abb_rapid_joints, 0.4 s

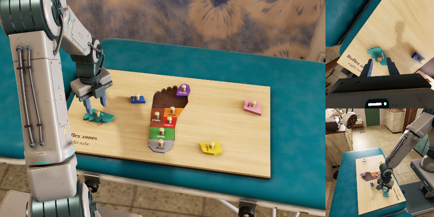R joints -23 35 -12 113 12 33 -47, 514 110 794, 0 0 -100, 77 -64 0, 40. Torso joints 448. Camera -279 -288 1733, 65 15 -74, 21 -98 -1
MoveAbsJ [-23.0,34.7,-11.8,112.9,12.4,33.4,-47.5], vmax, fine, tool0;
g_MoveTo 40.4;
Set_torso [447.6];

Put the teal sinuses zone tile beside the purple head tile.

MoveAbsJ [-22.3,36.7,-11.0,113.2,13.0,31.1,-47.8], vmax, fine, tool0;
